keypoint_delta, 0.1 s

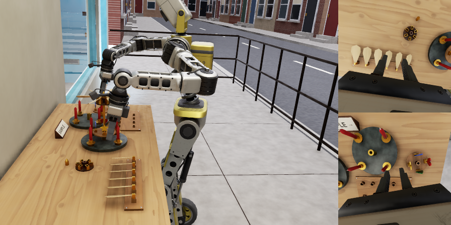R -350 465 1642, -20 98 -7, -32 0 95, 27. L -187 438 1005, -21 98 -2, -6 0 100, 40. Base. Camera 610, 2 33 95, 100 -5 0

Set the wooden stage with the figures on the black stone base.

R485513560502500501502500501 L500500500 B500500500
